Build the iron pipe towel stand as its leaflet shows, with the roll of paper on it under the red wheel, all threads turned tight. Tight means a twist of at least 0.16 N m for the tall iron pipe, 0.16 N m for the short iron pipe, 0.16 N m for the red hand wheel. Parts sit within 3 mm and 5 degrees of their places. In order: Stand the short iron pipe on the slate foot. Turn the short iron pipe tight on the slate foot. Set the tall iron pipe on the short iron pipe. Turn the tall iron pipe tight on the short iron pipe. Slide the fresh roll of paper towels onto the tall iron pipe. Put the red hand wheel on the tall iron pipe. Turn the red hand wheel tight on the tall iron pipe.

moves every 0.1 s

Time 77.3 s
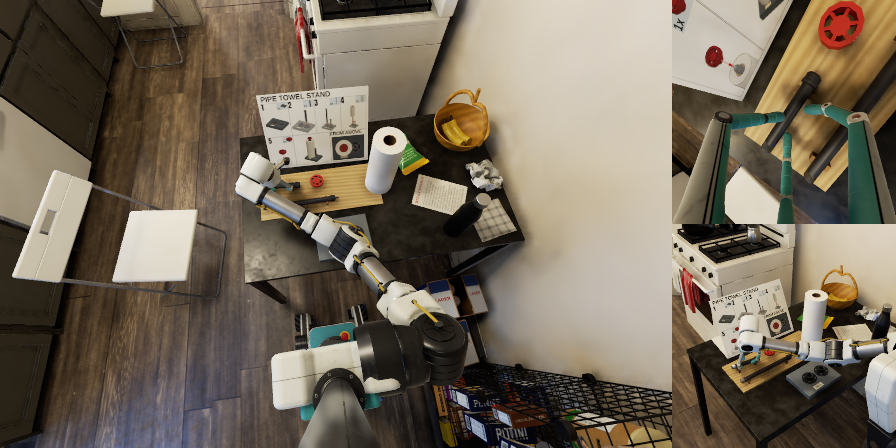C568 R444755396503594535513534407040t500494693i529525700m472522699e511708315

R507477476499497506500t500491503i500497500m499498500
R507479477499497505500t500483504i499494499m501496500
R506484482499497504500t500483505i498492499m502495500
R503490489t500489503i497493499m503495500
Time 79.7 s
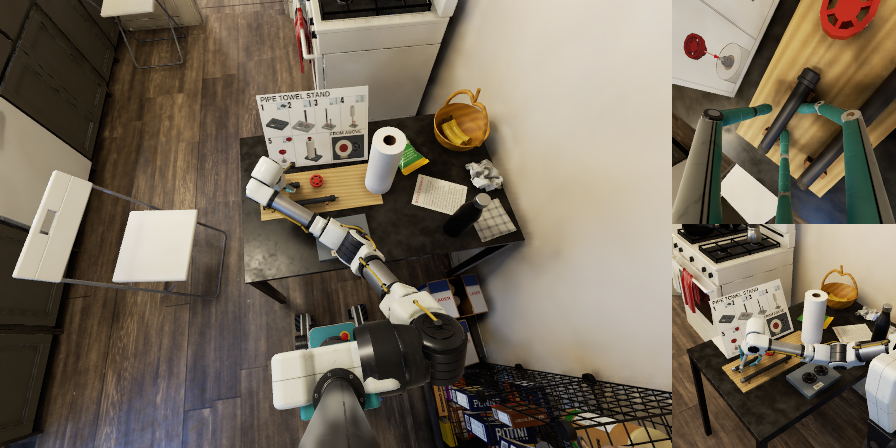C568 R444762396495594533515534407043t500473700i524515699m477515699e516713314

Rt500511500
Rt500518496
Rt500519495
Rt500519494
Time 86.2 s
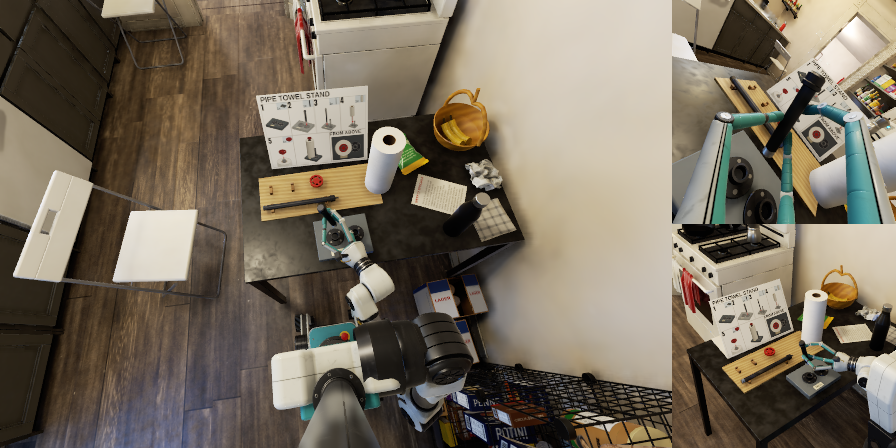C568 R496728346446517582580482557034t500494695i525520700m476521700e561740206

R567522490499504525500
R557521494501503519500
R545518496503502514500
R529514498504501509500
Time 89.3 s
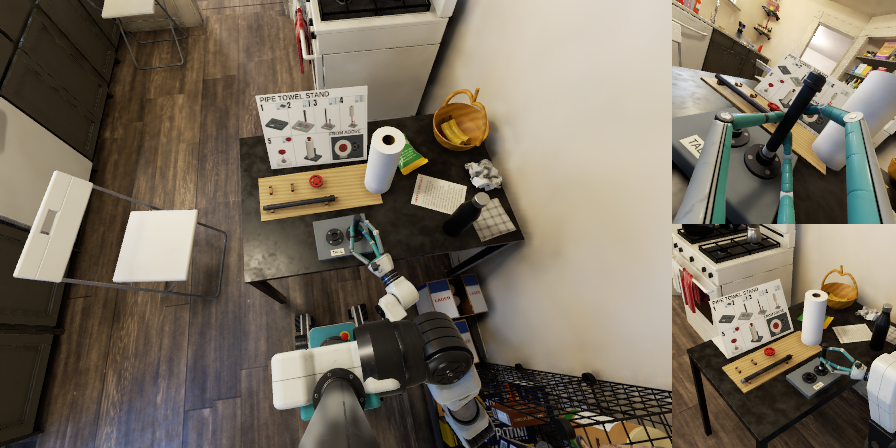C568 R516740345446500584584500554034t500494695i525521700m477521700e588728199

R502500501i501500500m499500500
R505500501t500499500i502501500m498501500
R511500494500500496500t500499500m497501500
R518500486500500492500t500499500i503502500m497502500
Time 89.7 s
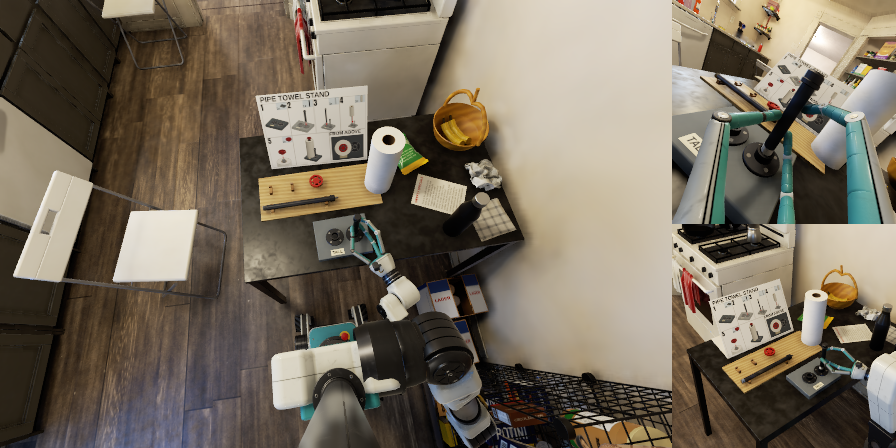C568 R518740345446500584584500554040t500489696i527522700m475522700e590727200

R526501480501500484500t500486501i506501499m493501499
R531502480503501478500t500479502i505498499m495498499
R532504490505501472500t500482503i502496499m498495499
R530506503506502467500i499496500m501495500
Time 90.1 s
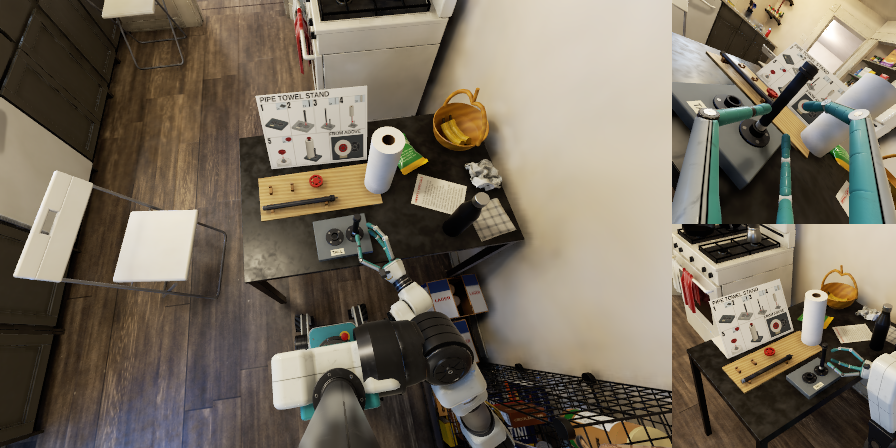C568 R527742339447510584582481553058t500469698i532521699m469521700e596719193

R526506519507501463500t500499501i497496500m503496500
R521505530508501460500i497497500
R514502539508500458500
R508500543508498458500m500499500e507525547
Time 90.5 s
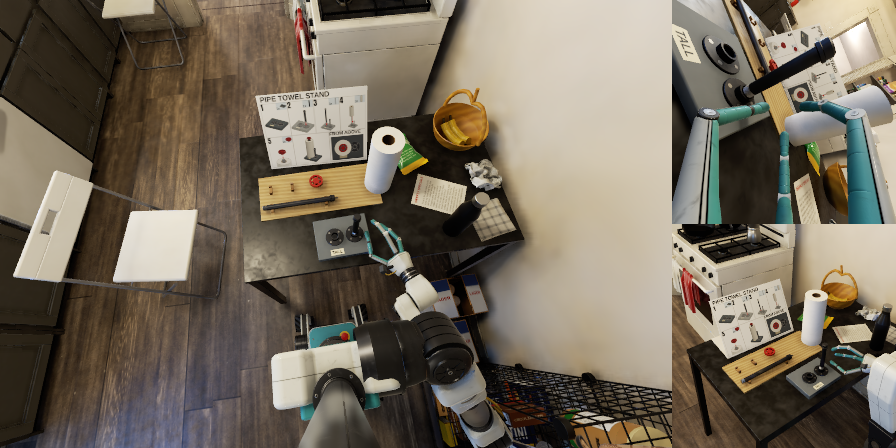C568 R536745347455524586566443550053t500468699i529517699m472517700e595722198

R502497545506496457500e518522560
R498493545505494458500e527516571
R494489544505493458500e534509580
R502501500500500500500
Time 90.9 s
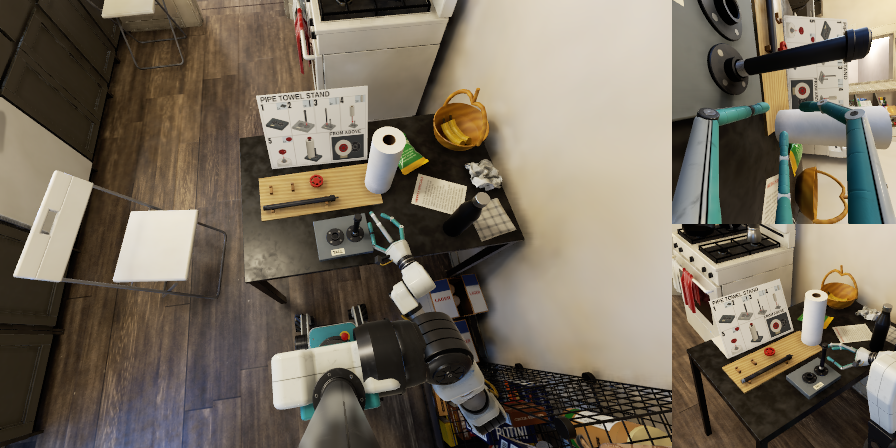C568 R537745354461531587548427548052t500468699i529517699m472516700e598727207

R501501500500500499500
hold
hold
hold
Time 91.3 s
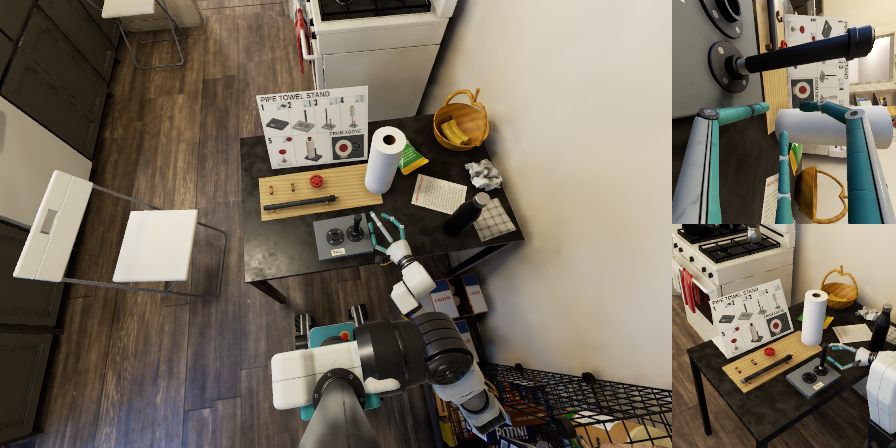C568 R538746355461531587548426548052t500468699i529517699m472516700e599727208

hold
Re496502498
hold
R499499500e492503497
hold
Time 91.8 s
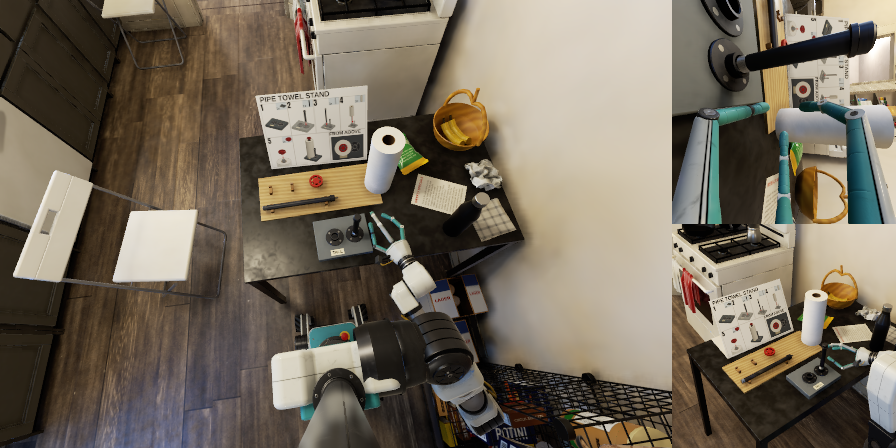C568 R537746354461531587548426548052t500468699i529517699m472516700e596727207

hold
hold
hold
R496492510501503498500
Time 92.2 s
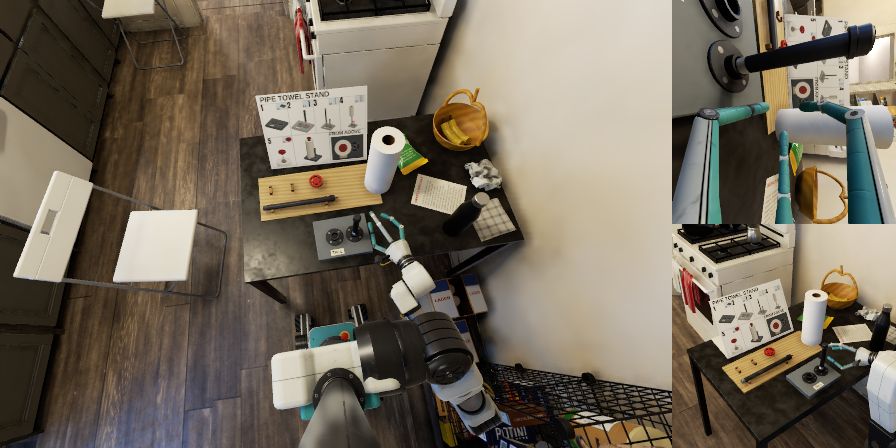C568 R537746355461531587548427548052t500468699i529517699m472516700e595728206

R494485520502506495500
R489478533503506485500
R486475539503503475500
R485473541502497466500
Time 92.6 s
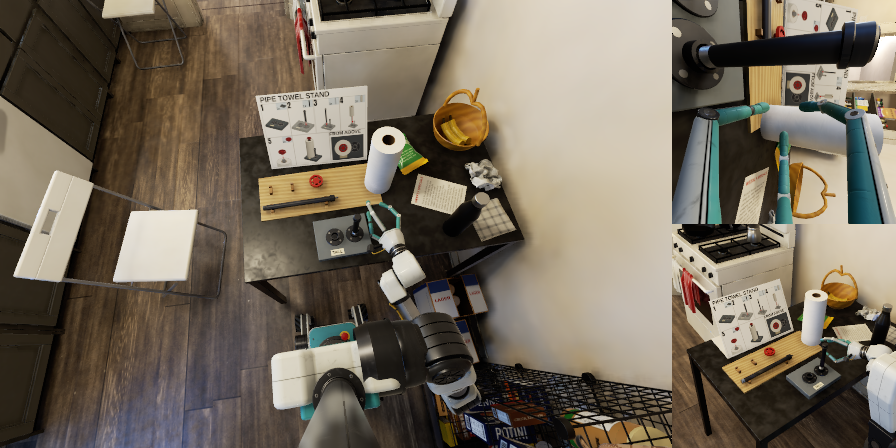C568 R534740365471534589536418543052t500468699i529517699m472516700e587736216

R487472538501491461500
R489472532499485459500
R490473527498481459500
R491474522497478460500
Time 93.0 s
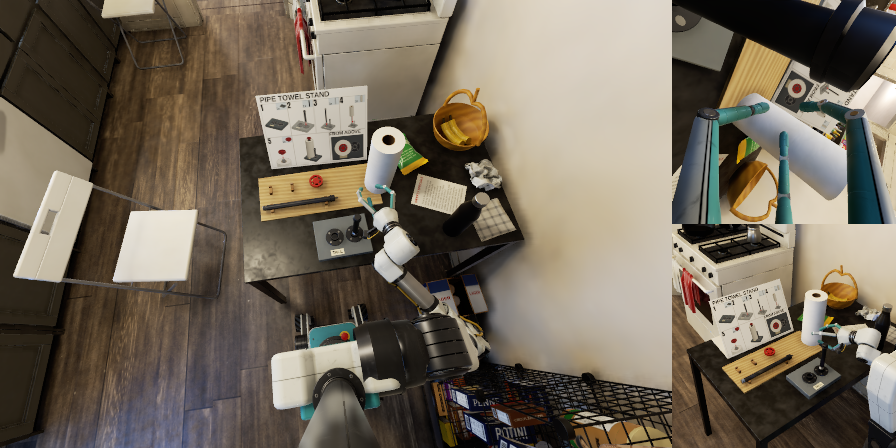C568 R531732375476547585489412545052t500468699i529517699m472516700e599736247

R492474518497476461500
R493473513497475462500
R494473510497474463500
R495473508496473464500
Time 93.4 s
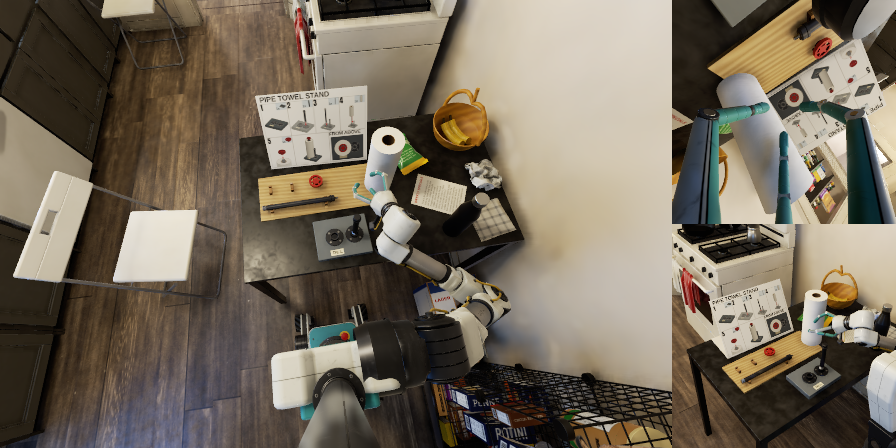C568 R528725380476560577442428538052t500468699i529517699m472516700e612721274

R496473506496472465500
R496474503496471467500
R496474500496470468500
R496475497496469469500
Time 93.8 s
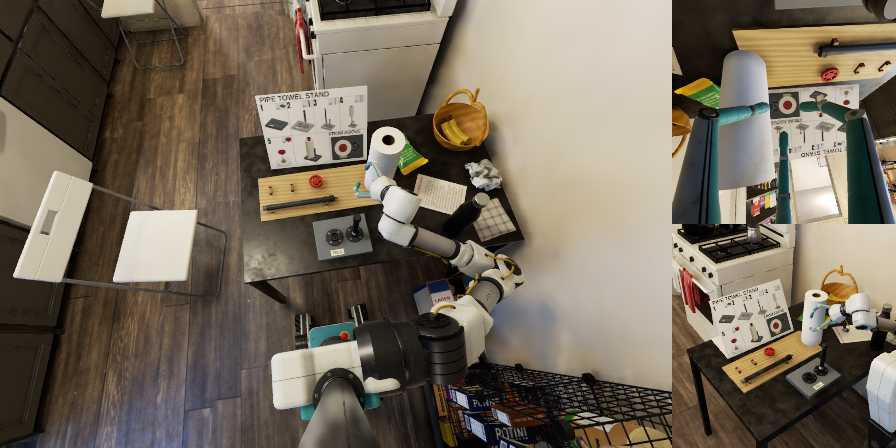C568 R527717380478571567411458516052t500468699i529517699m472516700e616705292

R497475495495468470500
R496476493495467471500
R496477491495467472500
R495478489495466474500
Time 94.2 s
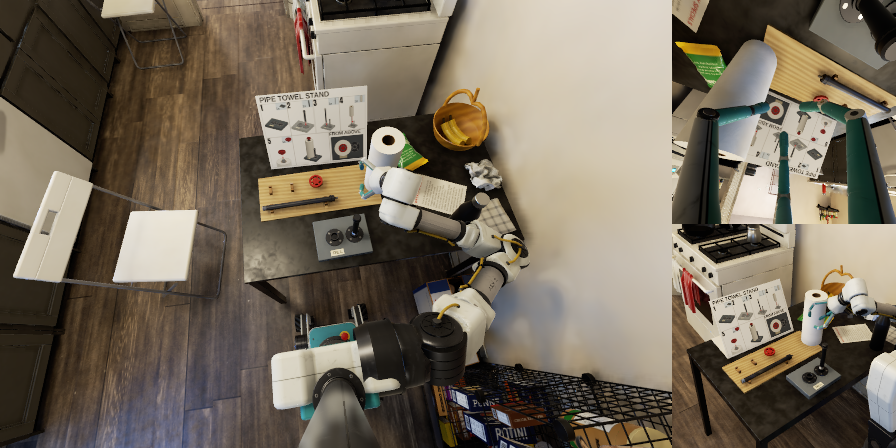C568 R527711377481581555402490482052t500468699i529517699m472516700e615693303

R495479487495465475500
R494480485495464476500
R494481483495463477500
R493483481495462479500
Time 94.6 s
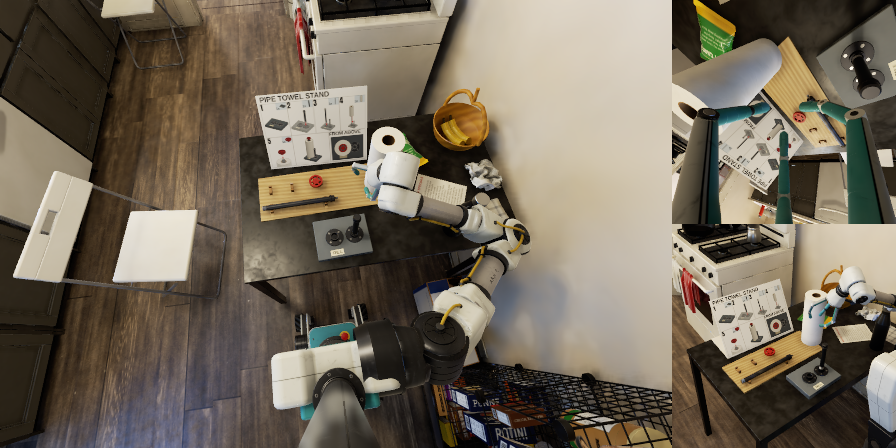C568 R525705372484589543418513444052t500468699i529517699m472516700e613683311

R494486481495464481500e499470513
R495490486496474487500e502474508
R497494491498485493500
hold
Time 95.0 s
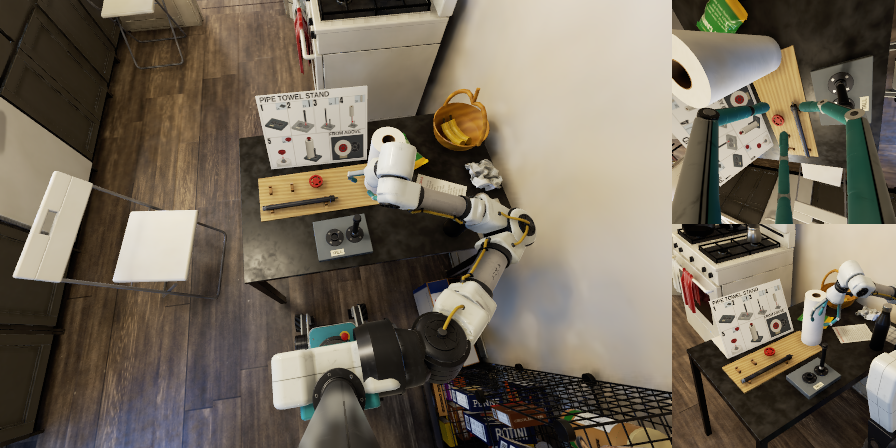C568 R525703367486592535439520423052t500468699i529517699m472516700e612675315

hold
R499499499
hold
R498498496499494497500
R495495488497482491500e501482504
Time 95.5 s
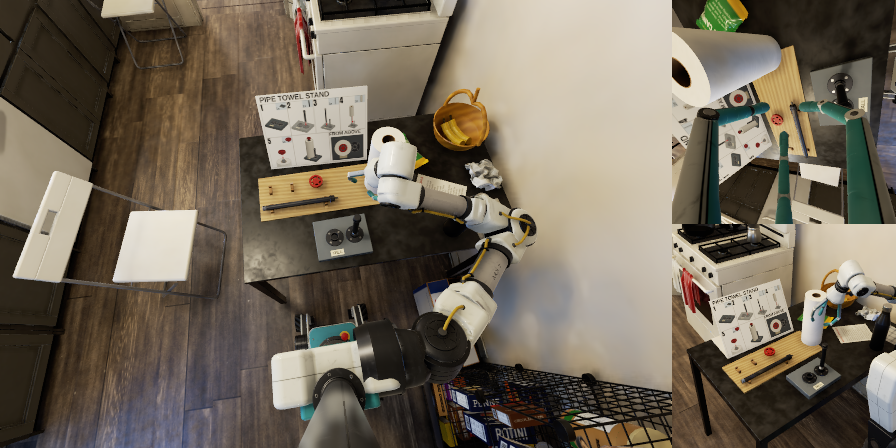C568 R524703367486593535441520422052t500468699i529517699m472516700e612675315

R493494482496470487500e499474507
R492494477495463485500e500466507
R492497475494460485500e498472507
R491500475493459486500e499471506
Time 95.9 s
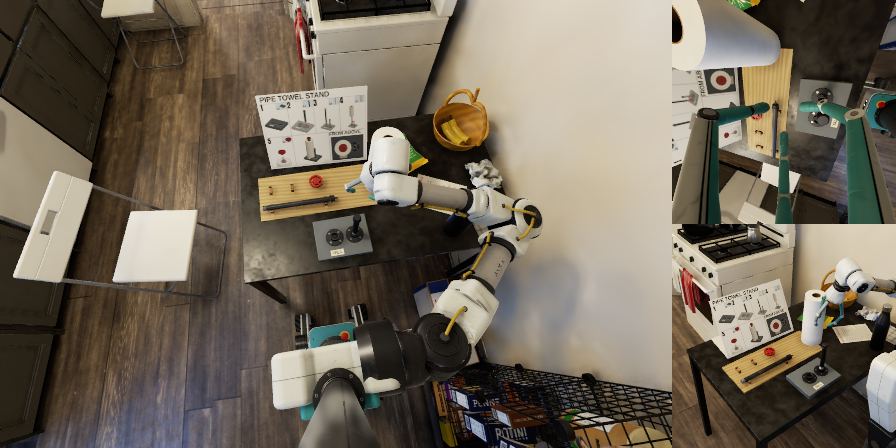C568 R523702360490596526476523406052t500468699i529517699m472516700e611666318

R491504475493459488500e495480506
R491508476493459489500e496488505
R491514477493459490500e495497505
R491519479493458491500e494494505
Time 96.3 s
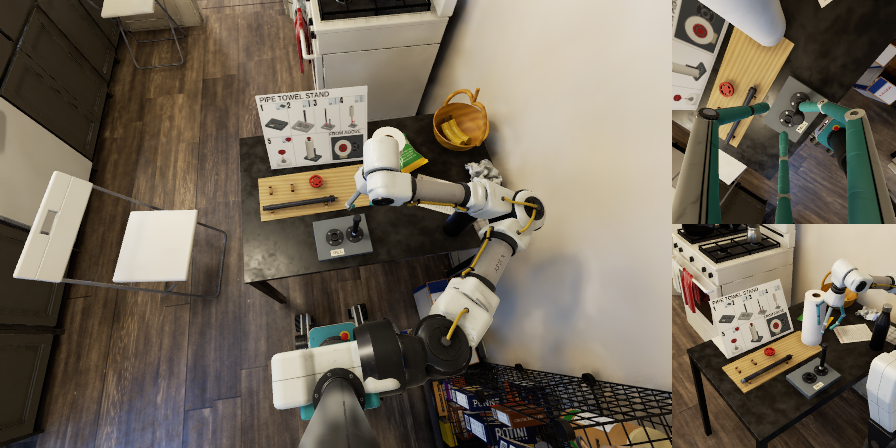C568 R520704352494599514524515404052t500468699i529517699m472516700e609661321

R492526481493458492500e497498503
R493531484493460493500
R495533487494464495500
R496532491495470496500
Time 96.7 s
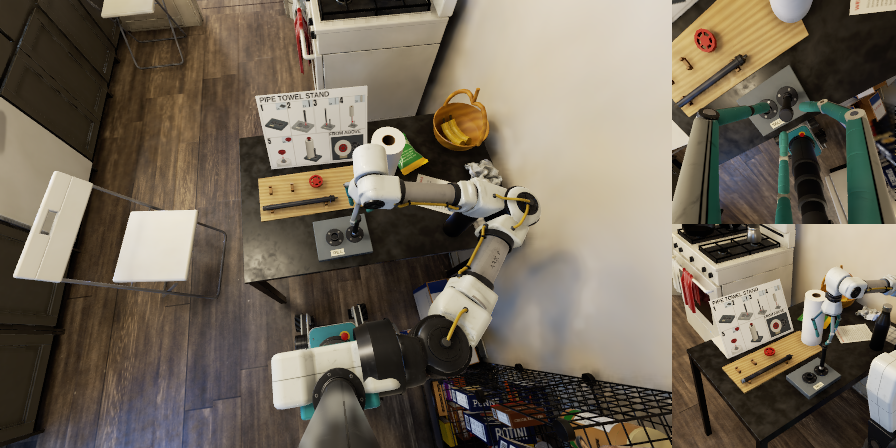C568 R518714346498600504565504424052t500468699i529517699m472516700e606661323

R497527495496477498500
R498519497497485499500
R499511499499491499500
R499505499500496500500
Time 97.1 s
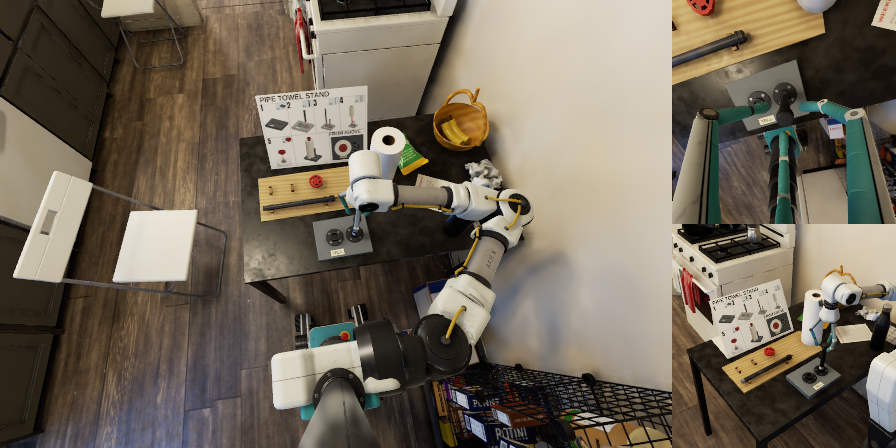C568 R518722345500600500580500440052t500468699i529517699m472516700e605665323

hold
R499500499500500500500
hold
hold
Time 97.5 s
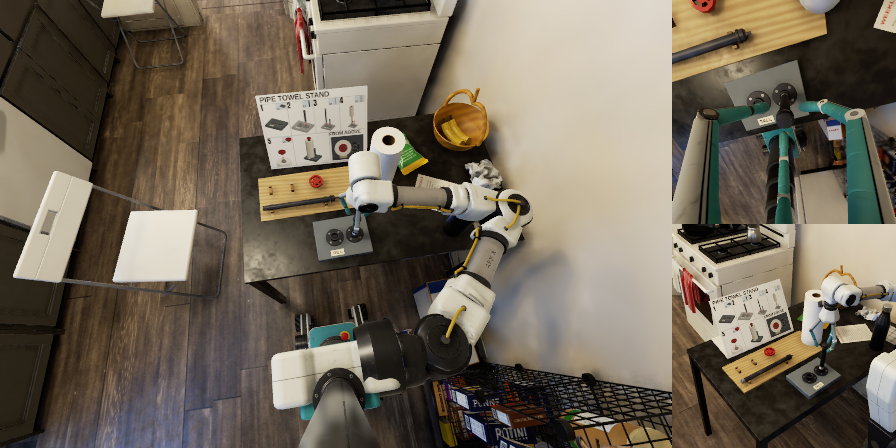C568 R518723345500600500581500441052t500468699i529517699m472516700e605665323

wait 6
R500498498
hold
hold
R500499499
hold
hold
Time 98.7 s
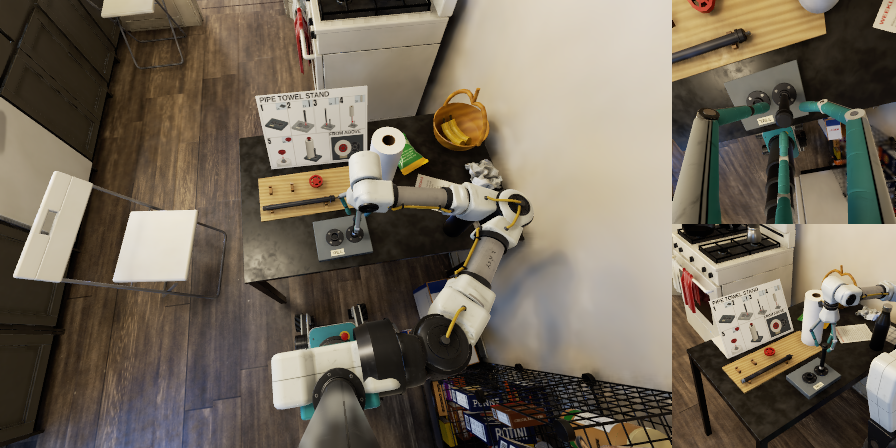C568 R518722345500600500581500441052t500468699i529517699m472516700e606665322

Rt500504500i496498500m505498500
hold
R500499498t500504500i496498500m505497500
Rt500504500i496498500m504497500
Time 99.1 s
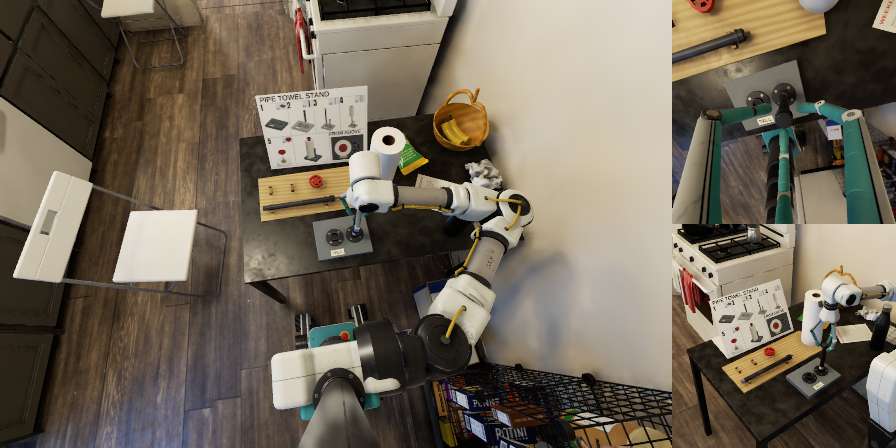C568 R519722344500600500581500441042t500473699i524514699m477514700e606665322

Rt500504500i496498500m504497500
R499499499500501500500t500504500i496498500m504497500
R499499499500504500500t500504500i496497500m504498500
R499499499500510500500t500504500i496497500m504498500
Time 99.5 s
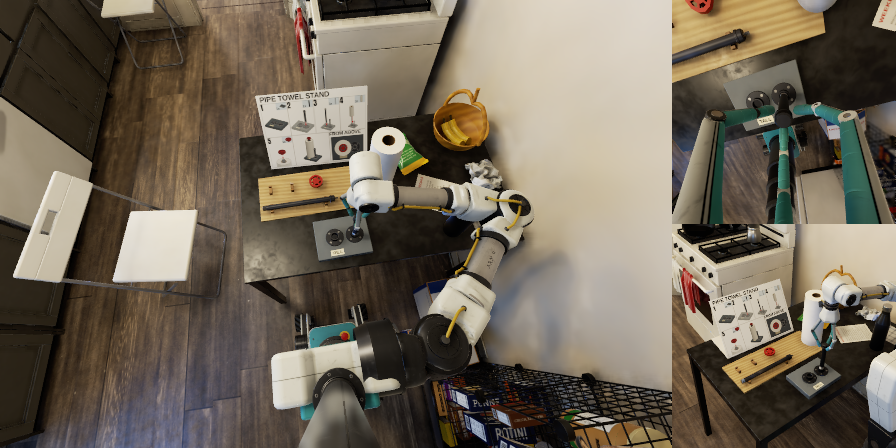C568 R519722344500600500579500439031t500478699i519511699m482510700e606665322

R499499499500527500500t500504500i496498500m505498500
R499499499500546500500t500504501i496498501m501500500
R499499499500563500500t500504500i496498500
R499499499500572500500t500499500i496497500e502499498
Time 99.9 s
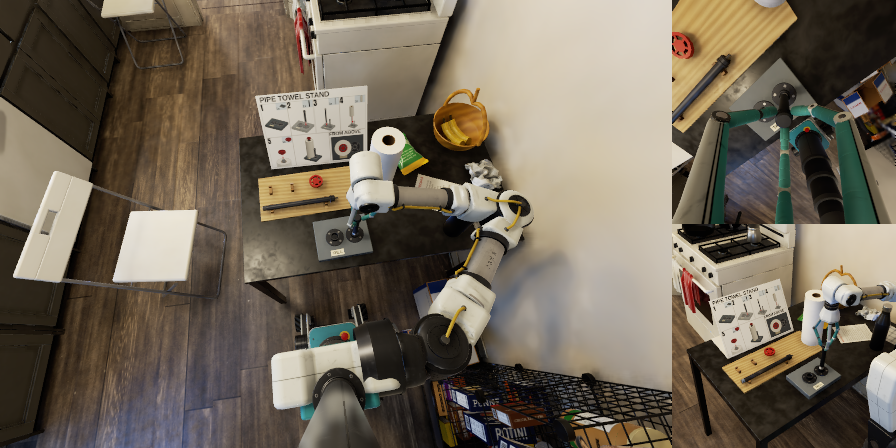C568 R519722344499600500540500408026t500482700i516509700m483512700e606666322

R499499499500576499500t500506498i492496497m509493497
R499499498500578499500t500516494i479490491m523486491
R499499499500579499500t500524491i469485486m531480486
R499499499500579500500t500525490i467483484m533479484
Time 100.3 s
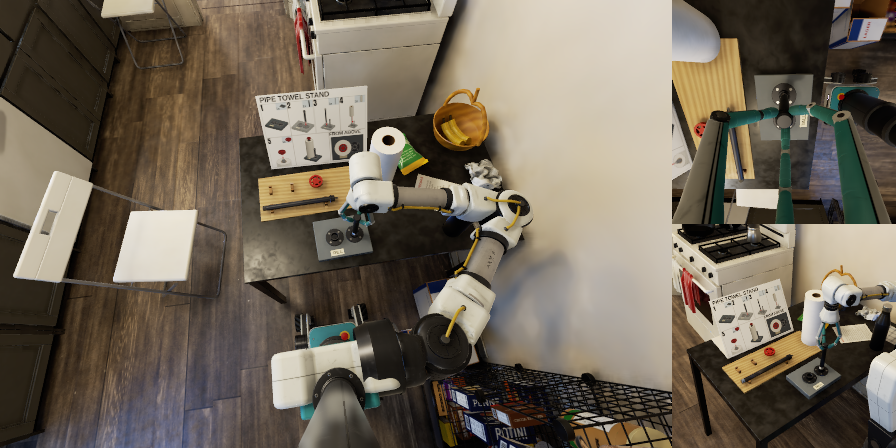C568 R519723344500600500455500411022t500484698i516506699m485512699e606666322

R499499499500579500500t500525490i465484483m534477482e503500498
R498499499500579500500m533475483
R498498499500579500500i463486483m531474483
R498498499500579500500i463487483
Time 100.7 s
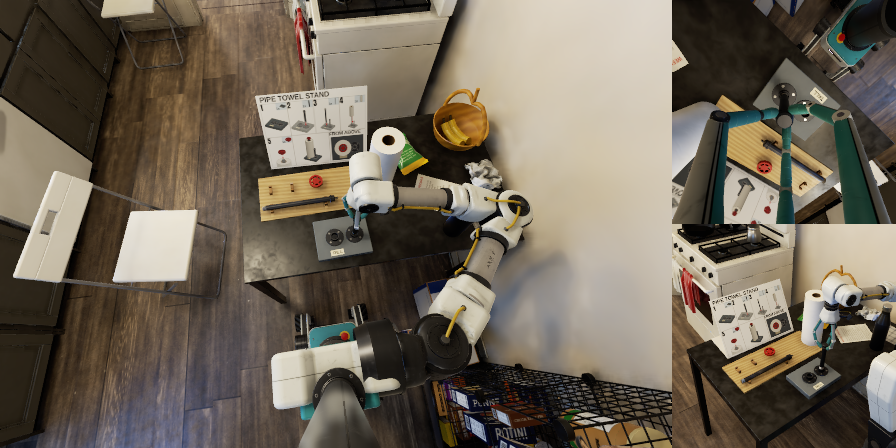C568 R519723344500600500402500479021t500484698i516504699m487513699e606666322

R499498500500579500500
R499498500500579500500e503499498
R499498500500579499500i462488483m530473483
R499498500500579499500
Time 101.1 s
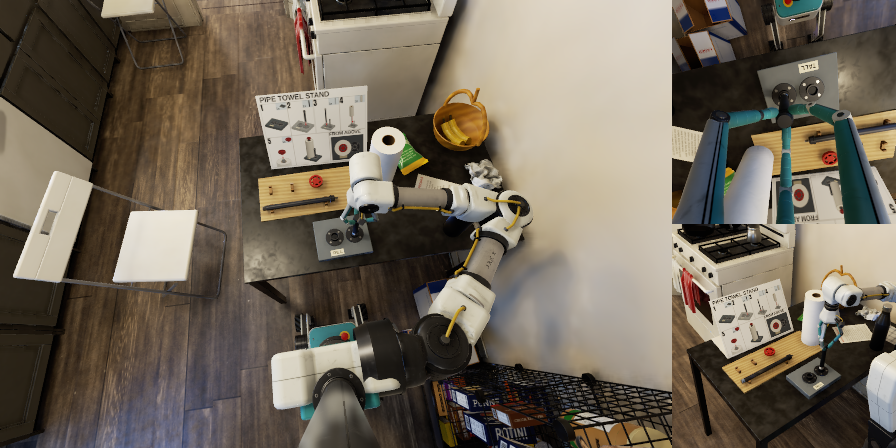C568 R518723344500600500422500562021t500484698i516505699m486512699e606666322

R499498501500579499500
R500498501500579500500
R500498501501579500500i462489483
R500498500501579500500e504499497
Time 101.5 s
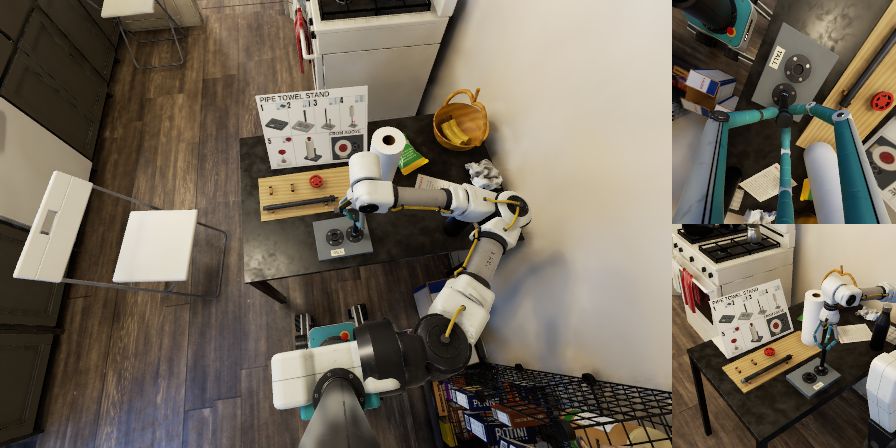C568 R518723344500600500499500600021t500484698i516505699m486511699e606667322

R500498500500579499500
R501498500500577500500
R501498500500569500500i462490483m531473483
R501498500500557500500
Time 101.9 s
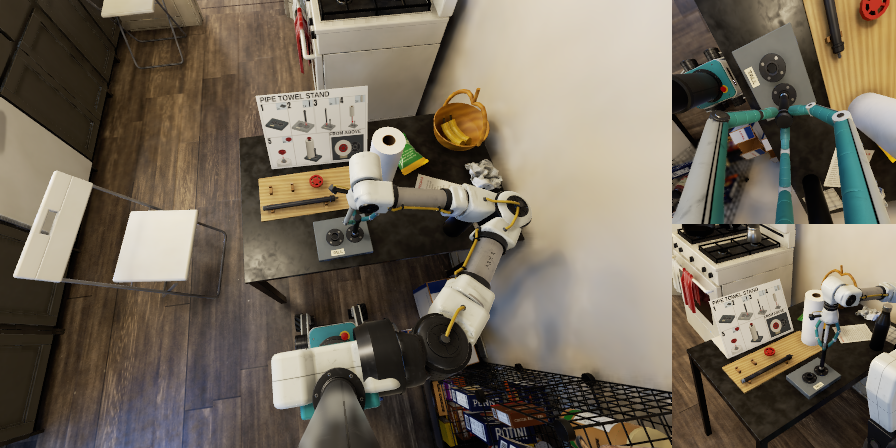C568 R519723344500600500574501568021t500484698i515506699m485511699e606667322

R501498499500537500500
hold
R501498498500507500500
hold
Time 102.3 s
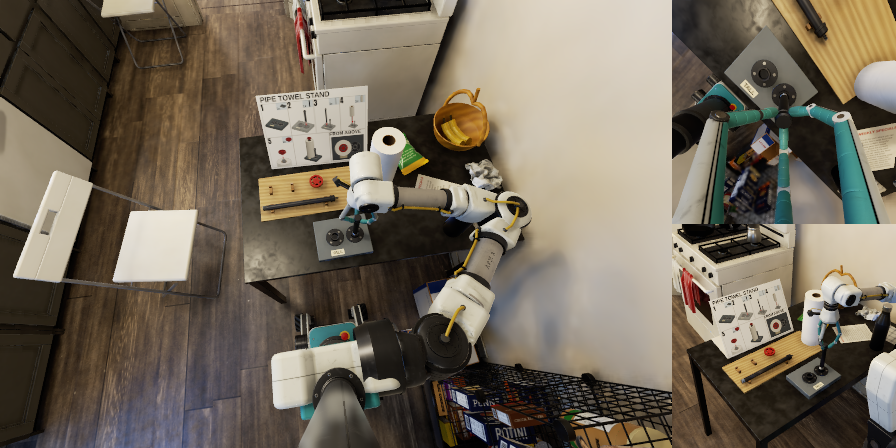C568 R519723345499600500588501548021t500483698i513508699m483508700e606667322

Ri465488484m534477483
hold
R501498498500499499500t500513496i482493493m519489493
R501498498500498499500t500499500i500499500m501500500
R501498498500489499500i501500500m499500500
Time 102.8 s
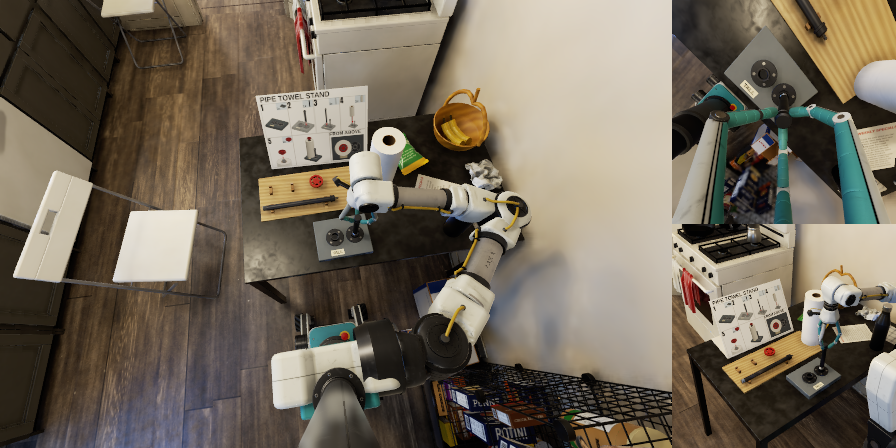C568 R519723345500600500588500548023t500482698i514508699m482508700e606667322

R501499498500476500500t500499500i501501500m499501500
R500499498500458500500t500499500i501501500m498501500e502497499
R500499498500442500500t500499500i501501500m498502500
R499499499500430500500t500499499i502501499
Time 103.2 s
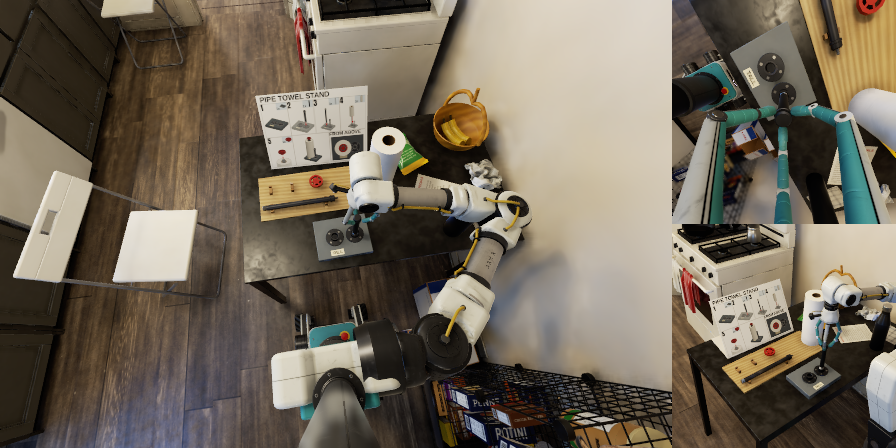C568 R519723344500600500564500577029t500479699i517510700m480510700e606667322

R499499499500425500500t500499499m499501500
R499499499500423500500
R499499499500423500500i501501500
R499499499500422500500t500500501i502501501m500501500e502497499
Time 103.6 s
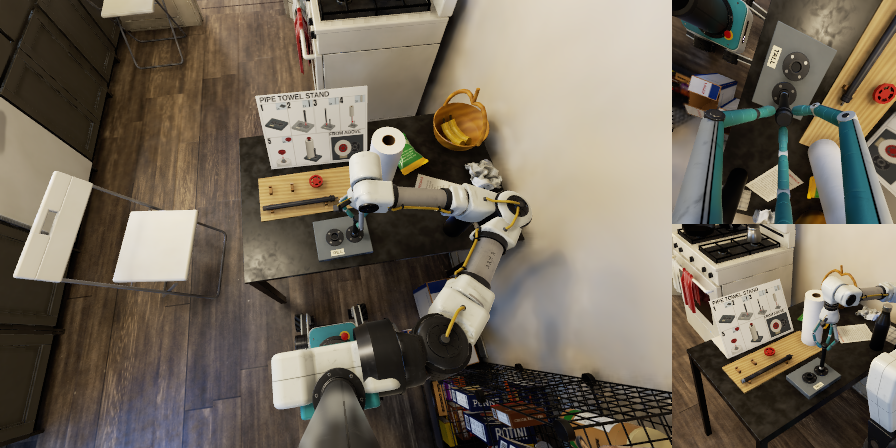C568 R519723344500600500484500599031t500478698i518511699m479510700e606667322

R499499499500422500500
R499498499500422500500t500500501
R499498499500423500500t500499501
R499499499500423500500i501500500
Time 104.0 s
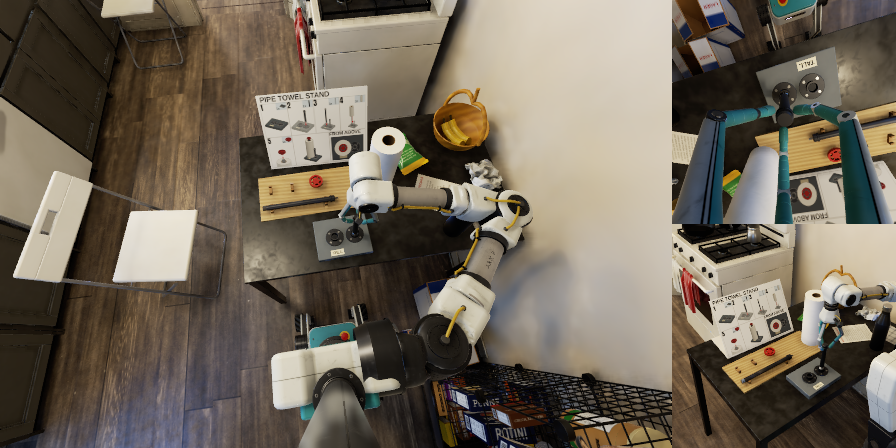C568 R519723345500600500414500551033t500478699i520511700m479511700e606666322

R499499498500423500500t500499500
R499499498500422500500t500499500e503498498
R499499499500422500500
R499499499500422500500
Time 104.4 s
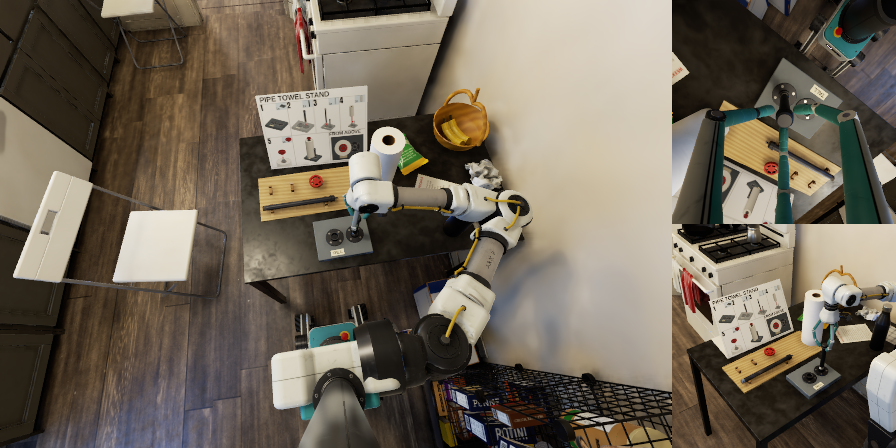C568 R519723344500600500406500466034t500477699i520511700m479511700e606666322

R499499499500423500500
R499499499500423500500
R499499499500423500500
R499499499500422500500e504498498
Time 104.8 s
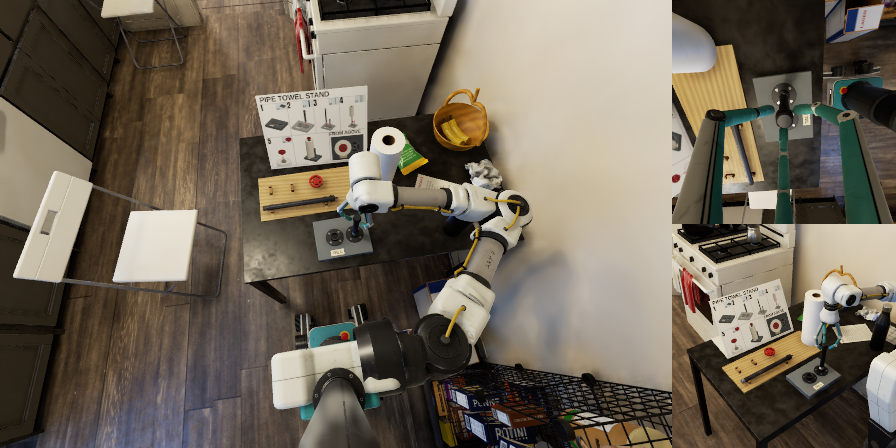C568 R519723344500600500465500406034t500476699i520511700m479511700e606666322

R499499499500422501500
R499498499500422501500
R499499498500422500500
R499499499501428500500
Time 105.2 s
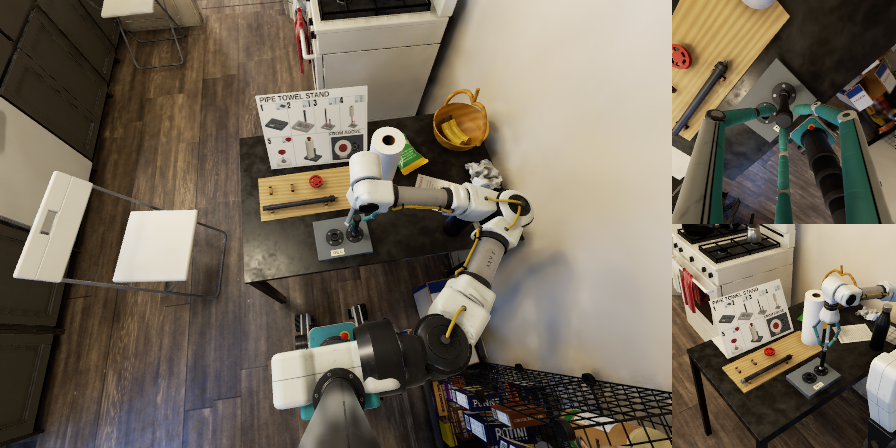C568 R519723344500600499550500413034t500476699i520511700m479511700e606666322

R499499499501437500500
R499498499500454500500
R500498499500473500500
hold
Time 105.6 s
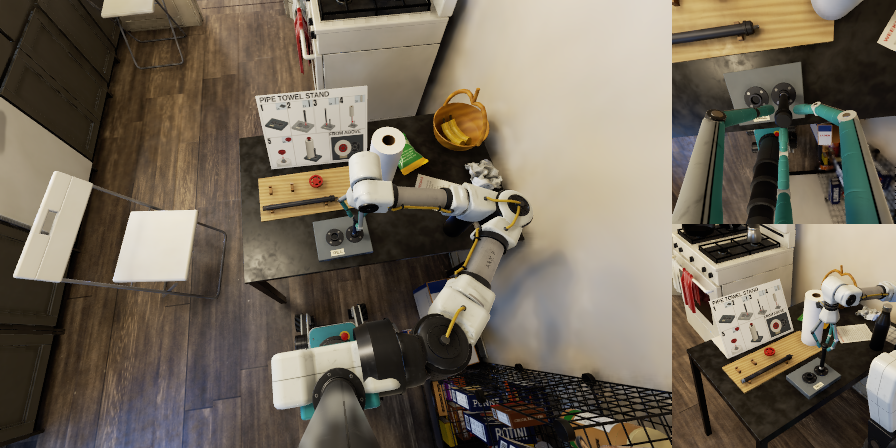C568 R519723344500600500590500456034t500476699i520511700m479511700e606666322

R499499499
hold
hold
Rt500505500i495498500m506498500
R499499499500501500500
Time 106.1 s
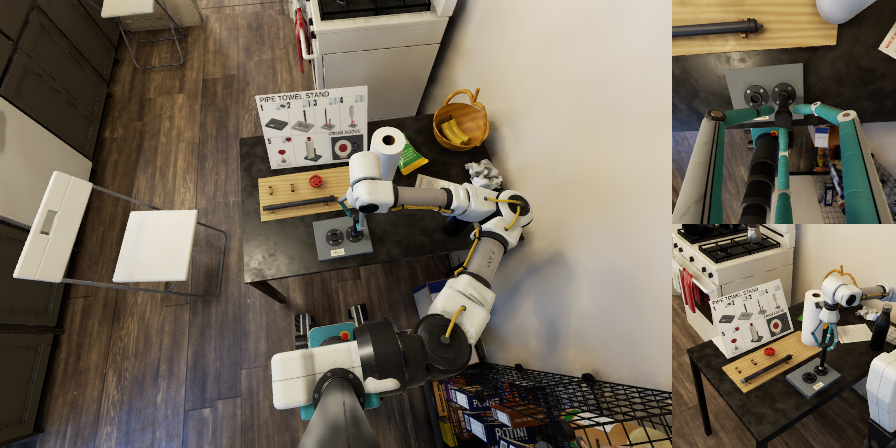C568 R519723344500600500591500459032t500478699i520511700m480511700e606666322

R499499499500502500500t500505500i495498500m506497500
R499499499500503500500t500501500i496497500m501499499e504497498
R499499499500505500500i500499500
R500499499500511500500t500510496i488493495m515491494
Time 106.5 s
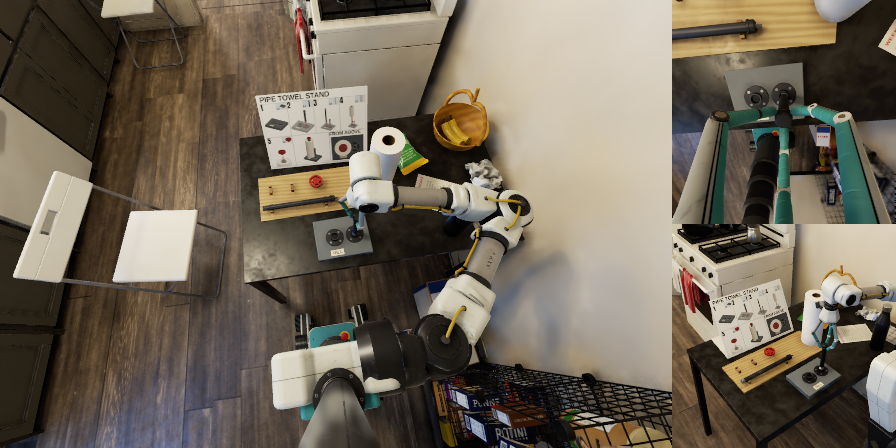C568 R519723344500600500590500456026t500481700i516509700m483510700e606665322

R499499498500527500500t500519493i478488490m525485490
R499499499500544500500t500520493i475487489m526484489
R499499499500560500500
R499499499500568499500t500518494
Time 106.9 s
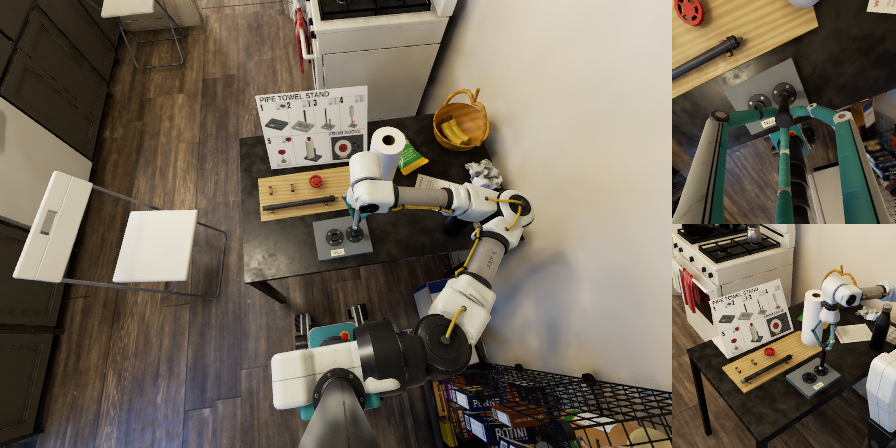C568 R518723344499600500565500424022t500483698i515508699m485510699e606665322

R499498499500573499500m524483490
R499498499500574499500i475488490e502498499
R499499499501575500500t500519494i473487489m526482489
R499499499501575500500t500522492i470486486m529480486
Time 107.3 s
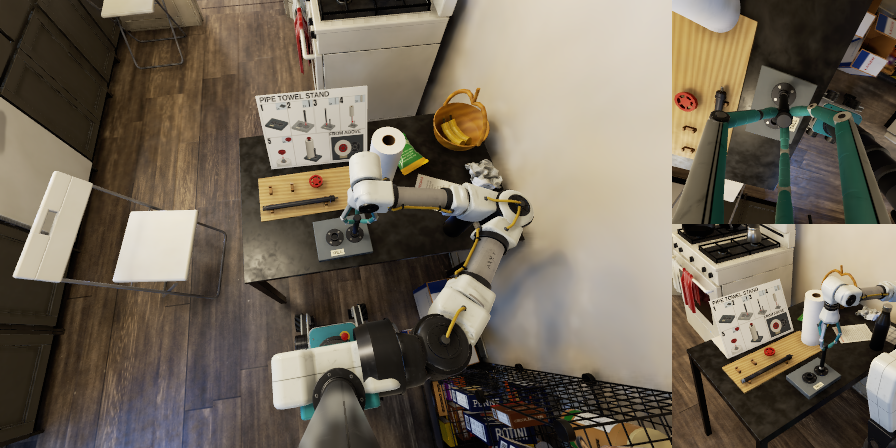C568 R519723344500600500489500401022t500483698i515508699m485510699e606665322

R499499499500575500500t500520493i472487488m527481488
R499499499500575500500t500522492i470485486m529480486
R499498500500575500500t500524491i467484484m532478484
R499498500500576499500t500525490i465483483m533477483e502499499
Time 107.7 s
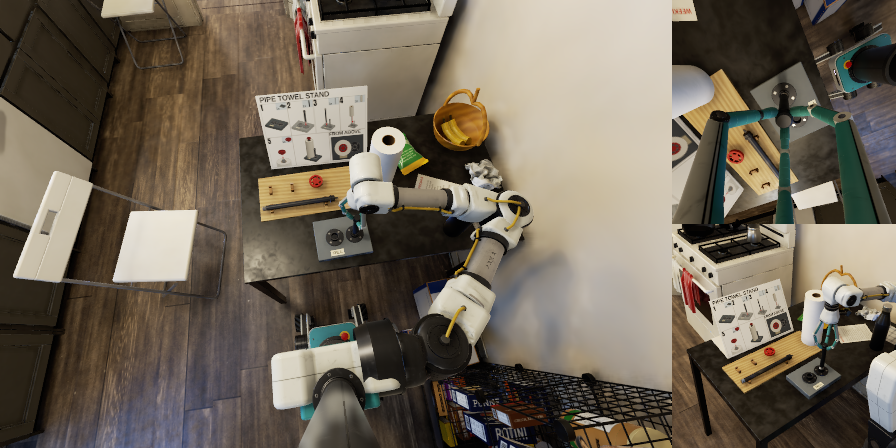C568 R519723344500600500418500442022t500483698i515508699m485510699e606666322

R499498500500576500500
R499498500500576500500
R499498500500575500500
R499498500500575500500
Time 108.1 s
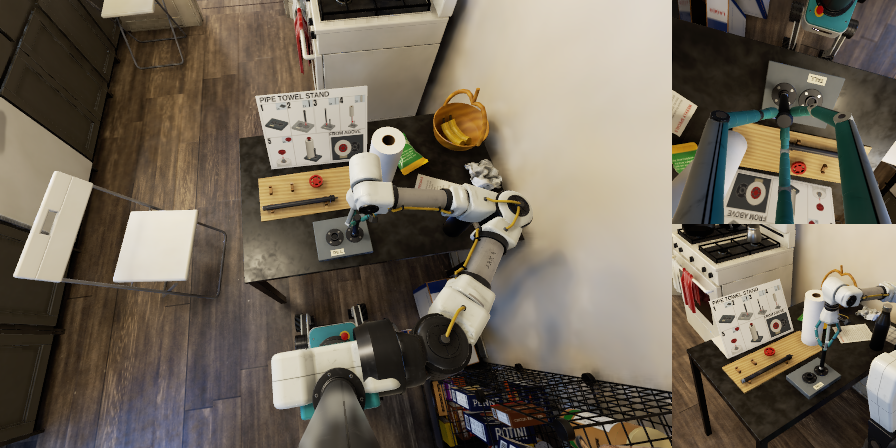C568 R519723344500600500403500524021t500484698i515508699m485510699e606667322

R499498500500575500500
R500498500500575500500e503499498
R500498500500575500500
R500498500500575500500
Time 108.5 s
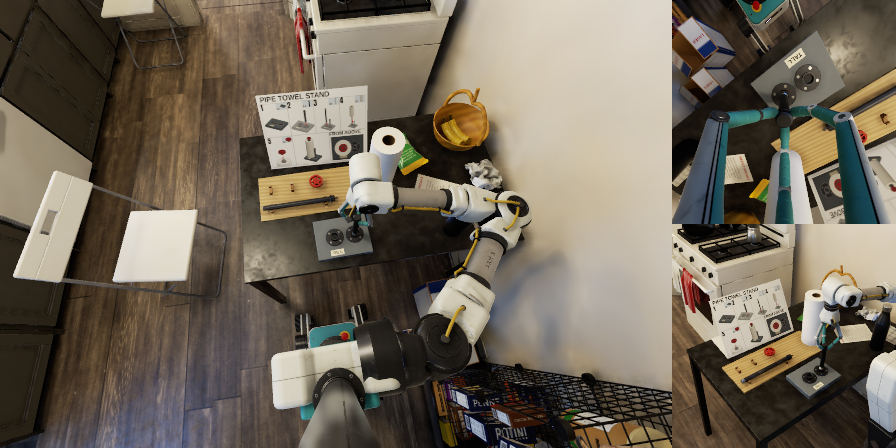C568 R519723344500600500453500588021t500483698i515508699m486510699e606667322

R500498500500575500500i464484483m532476484
R500498500500576500500
R500498500500576500500e503500498
R500498500500574500500
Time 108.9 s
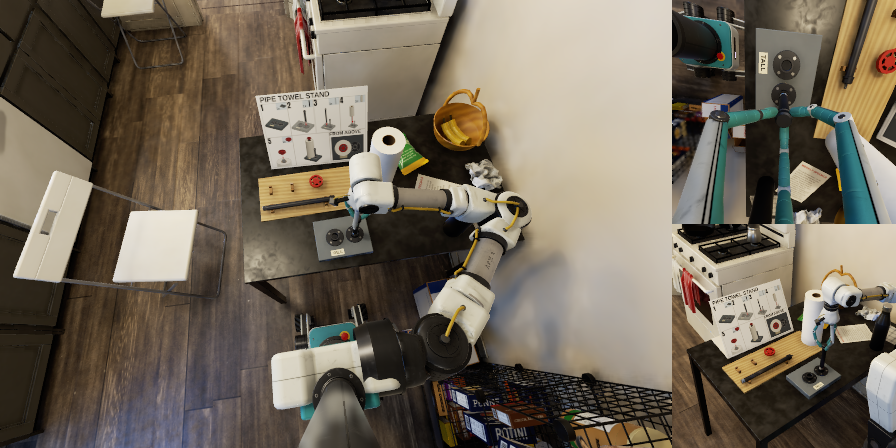C568 R519723344500600500535500594021t500483698i514509699m485509699e606667322

R500498499500566500500
R500498499500554500500
R500498499500535500500
R500498499500518500500
